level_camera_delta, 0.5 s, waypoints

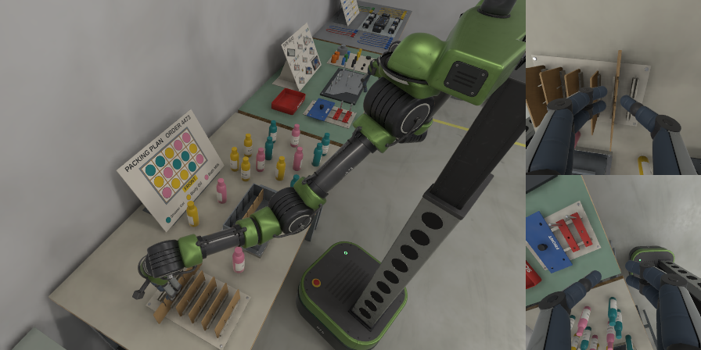R 557 769 1346, 0 100 0, 73 0 -68, 34, tips 0 -26 145, 12 25 147, -12 25 147. L -246 906 399, 8 100 -4, -89 9 46, 18, tips 0 18 146, 12 -17 146, -12 -17 146. Base. Camera 1018, 3 71 70, 100 -4 0

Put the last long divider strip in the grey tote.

R500500500500500500501t500500500i500501500m500501500 L501538502500499501499t500498500i500501500m500501500 B500500500
